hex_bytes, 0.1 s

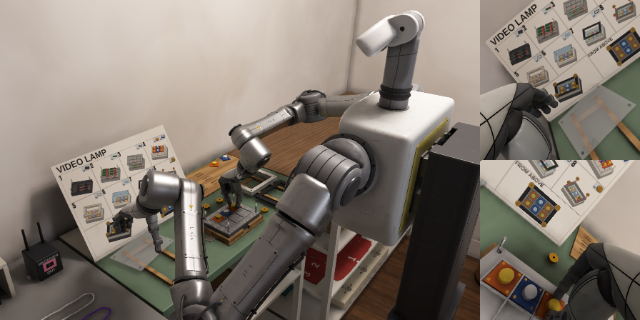R -19 774 1220, 10 99 1, -76 7 65, 9, tips 15 31 134, 18 63 136, 7 48 68, -11 47 60. L -256 707 935, 0 100 0, 77 0 -63, 104, tips 8 20 127, 25 -123 129, 7 -122 130, -12 -123 125. Base. Camera 830, 0 45 89, 100 -1 0

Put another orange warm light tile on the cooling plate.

7FB7FD80D7E182F7FEFFF80C8097F3800800800800800800800800800800800800800800800000800800800800800800800800800800800800800800800
